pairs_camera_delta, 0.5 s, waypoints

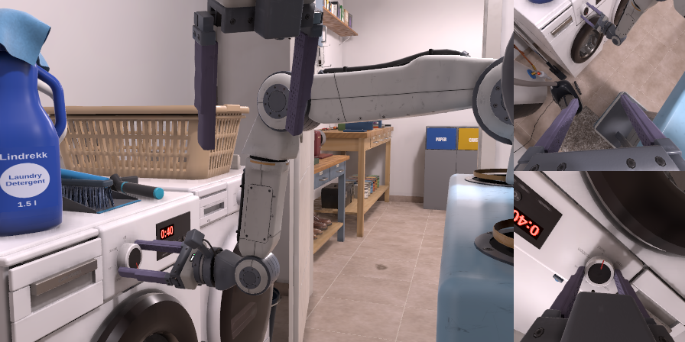R -229 163 971, -94 -4 34, -28 65 -71, 55. L -4 -41 490, -7 85 53, 90 -17 40, 80. Camera 1040, 0 -99 -11

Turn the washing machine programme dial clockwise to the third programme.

R: position x=+16 y=+3 z=-6 rotation rx=+0.3 ry=+0.6 rz=+0.0 grip=+25 | L: position x=+0 y=+0 z=+0 rotation rx=+0.0 ry=+0.0 rz=-0.1
